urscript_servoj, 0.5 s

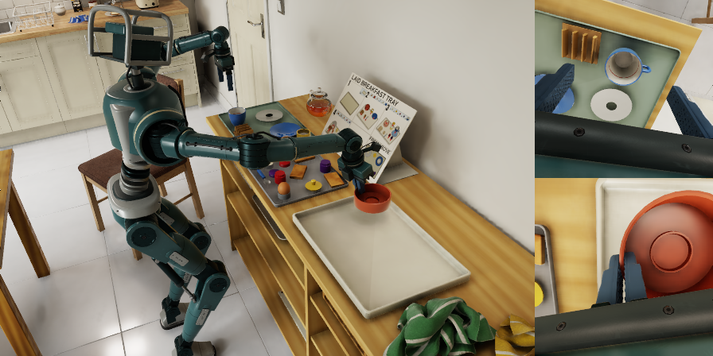R joints 98 53 -110 57 -75 65 -12, 606 -454 83, 27 7 -96, 25 -97 0, 5. L joints 103 66 -84 105 100 -105 41, 420 332 215, 0 0 -100, -1 100 0, 110. Torso joints 381. Base. Camera -112 -1535 976, 29 79 -55, 92 -38 -6
servoj([1.7057, 0.9166, -1.9218, 0.9988, -1.3085, 1.1400, -0.2143]) # right
rq_move(244) # right
servoj([1.7966, 1.1603, -1.4709, 1.8396, 1.7475, -1.8380, 0.7194]) # left
rq_move(0) # left
set_torso([0.381])
set_base([0.000, 0.000, 0.0000])

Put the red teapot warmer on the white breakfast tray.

servoj([1.6632, 0.9371, -1.9256, 1.0267, -1.3215, 1.0875, -0.2118]) # right
rq_move(255) # right
servoj([1.7963, 1.1611, -1.4709, 1.8401, 1.7476, -1.8378, 0.7192]) # left
